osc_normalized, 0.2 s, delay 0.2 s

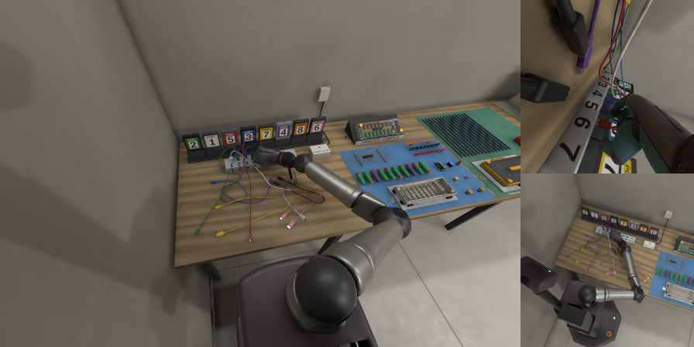R 672 9 55, 92 13 -37, -12 99 5, 4, tips 17 34 107, 18 60 108, 6 45 63, -10 43 56, -22 42 51. Base. Camera 14 138 762, 60 -12 -79, -19 -98 0

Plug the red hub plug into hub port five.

[-0.001, -0.003, -0.001, 0.000, -0.001, -0.102, 1.00, 0.000, 0.000, 0.000, 0.000, 0.000, 0.000, 0.000, 0.000, 0.000, 0.000, 0.000, 0.000, 0.000, 0.000, 0.000, 0.000, 0.000, 0.000]
